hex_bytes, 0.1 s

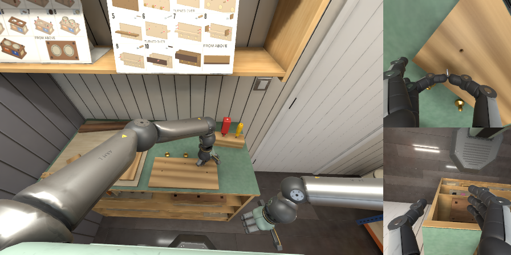R 286 738 110, 0 100 -1, -99 0 -14, 83, tips 0 -51 145, 23 50 147, 0 50 146, -23 50 147. L 78 740 406, 3 100 1, -79 3 -61, 2, tips 0 12 129, 23 -82 143, 0 -8 130, -23 -86 142. Base. Head 2 47. Camera 1641, 0 73 68, 100 0 0

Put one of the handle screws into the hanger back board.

800800800800800800568800800800800800800800800800800800800804800808800800800FFF800800800800800800800800800800800800800800800800800
